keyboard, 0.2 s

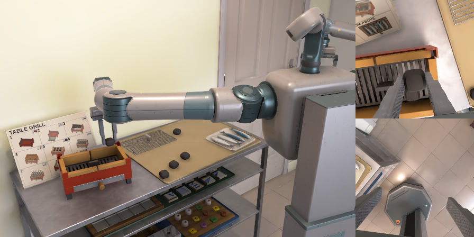R 661 503 1597, 0 100 0, 93 0 -36, 128. L -315 703 1374, 1 100 0, 90 -1 43, 40. Base. Camera 873, 0 40 92, 100 1 0

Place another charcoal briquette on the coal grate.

L> a5 f37 s4 x10
